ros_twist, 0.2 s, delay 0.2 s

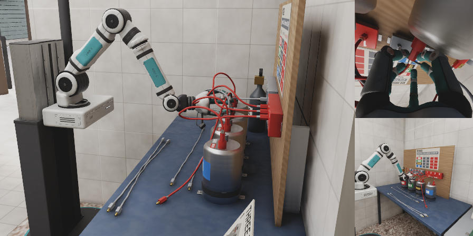R 764 61 259, 96 29 -3, -24 83 50, 40, tips 0 -30 147, 21 -5 146, 15 21 147, -17 23 147, -27 -10 146. Base. Camera 868 -1380 635, -21 93 -29, 97 23 0

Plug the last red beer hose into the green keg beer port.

twist: {linear: {x: 0.000, y: 0.000, z: 0.000}, angular: {x: 0.00, y: 0.00, z: 0.00}}
gripper: {position: 0.052}
thumb: {thumb_x: 0.000, thumb_y: 0.005, thumb_z: -0.001}
index: {index_x: 0.013, index_y: -0.006, index_z: 0.002}
middle: {middle_x: 0.000, middle_y: 0.000, middle_z: 0.000}
ring: {ring_x: 0.000, ring_y: 0.000, ring_z: 0.000}
little: {little_x: 0.023, little_y: 0.001, little_z: 0.002}
cmd_vel: {linear: {x: 0.000, y: 0.000}, angular: {z: 0.00}}
